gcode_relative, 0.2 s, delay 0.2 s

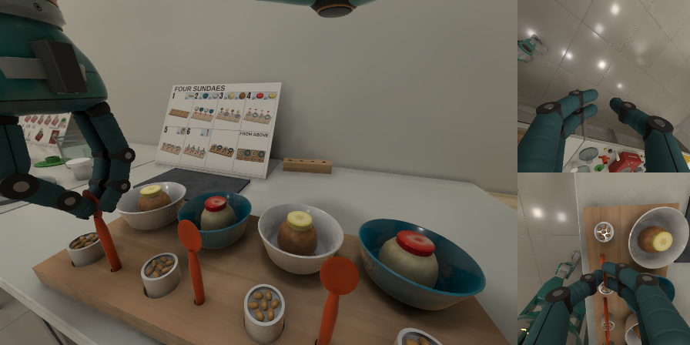R 417 -32 124, 3 -3 -100, 52 -85 4, 0, tips 0 -6 145, 12 5 147, -12 8 146. L 268 497 349, 21 16 -97, 48 84 24, 15, tips 0 17 145, 12 -16 146, -12 -16 147. Base. Head -40 22. Camera 179 -59 222, 71 -59 -37, -64 -77 0

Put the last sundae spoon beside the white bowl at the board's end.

T1 G91 G1 X0.1 Y0.0 Z-4.0
T2 G91 G1 X0.0 Y0.0 Z0.0 A0.0 B0.0 C0.0 S15.5
